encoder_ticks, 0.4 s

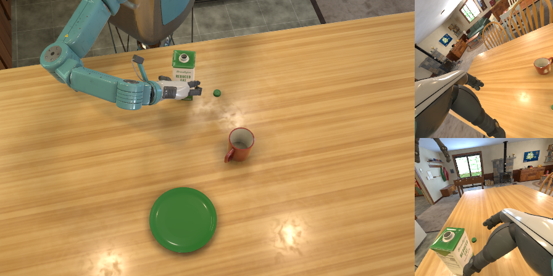R joints 14 79 11 94 128 -82 2, 398 -377 200, -31 66 -68, 92 39 -5, 95, tips 15 -9 124, 21 101 126, 4 102 125. L joints 122 -10 -58 66 63 -115 67, 467 -77 396, 0 0 -100, -100 0 0, 96, tips 15 12 123, 21 -106 124, 4 -106 125. Torso joints 306. Camera 819 -988 1246, -21 42 -88, 84 53 5
2209,2942,2174,3122,3509,1111,2071,95,15,-9,124,21,101,126,4,102,125,3436,1935,1393,2802,2763,740,2805,96,15,12,123,21,-106,124,4,-106,125,306

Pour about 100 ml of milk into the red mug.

2291,2816,2020,2994,3551,1047,1957,95,15,-9,124,21,102,126,4,102,125,3436,1935,1393,2802,2763,739,2805,96,15,12,123,21,-106,124,4,-106,125,306
